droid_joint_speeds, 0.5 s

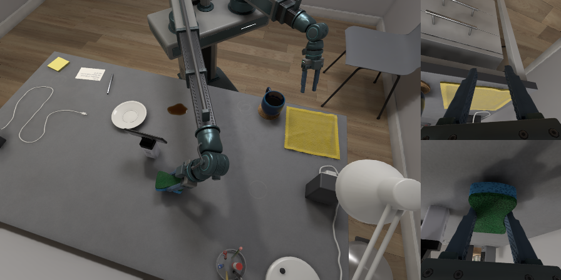R joints 18 195 195 -37 -99 102, 722 -543 48, -33 -52 -79, 84 -54 0, 43. L joints 7 21 31 14 -63 -28, 613 187 31, 48 -16 -86, 31 95 0, 45. Torso joints 498. Camera 1002 -544 796, -42 24 -87, 48 88 0

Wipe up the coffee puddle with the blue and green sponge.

[-0.10, -0.085, -0.085, 0.11, -0.25, 0.39, 0.49, 0.00, 0.000, 0.000, 0.00, 0.00, 0.00, 0.44, 0.000]
